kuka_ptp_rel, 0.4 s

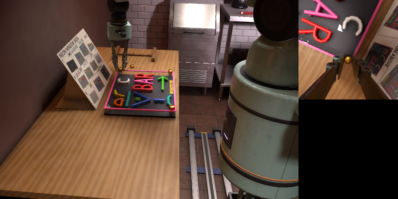R joints 51 67 77 0 36 -160, 609 -729 69, 0 0 -100, 94 33 0, 26. Torso joints 319. Base. Camera 330 779 694, 6 -87 -48, -100 -8 2

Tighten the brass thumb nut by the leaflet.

PTP_REL {A1 -0.04, A2 0.11, A3 -0.30, A4 -0.07, A5 0.41, A6 34.43}
GRIP(13.5)
